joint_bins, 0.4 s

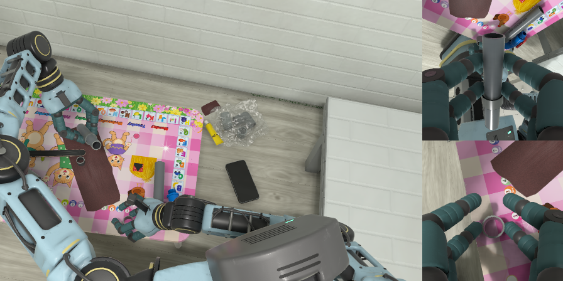R joints 44 -4 -87 85 33 -48 105, 329 265 304, 16 68 -72, 97 -24 0, 21, tips 19 -19 131, 19 18 131, -19 21 132, -19 -20 132. L joints 98 55 -114 55 134 -103 129, 466 374 462, -37 -51 -78, 68 -72 15, 14, tips 19 16 131, 19 -15 131, -19 -15 131, -19 15 131. Torso joints 186. Camera -101 137 1488, 50 -5 -87, 9 -99 10

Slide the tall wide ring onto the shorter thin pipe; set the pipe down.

138 133 132 157 107 122 141 50 128 128 128 128 128 128 128 127 127 128 128 128 133 126 117 128 134 130 126 1 128 128 128 128 128 128 128 128 128 128 128 128 128
